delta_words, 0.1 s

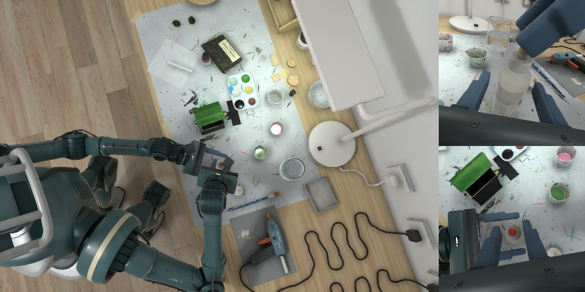R 9 1027 96, 12 83 54, 98 0 -21, 32. L 8 1105 98, 93 28 -24, -25 0 -97, 63. Camera 1928, 0 99 15, 100 0 0

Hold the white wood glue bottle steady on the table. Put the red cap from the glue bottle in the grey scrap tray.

R down 2 tipaway 0 L right 2 down 1 near 1 tipaway 0
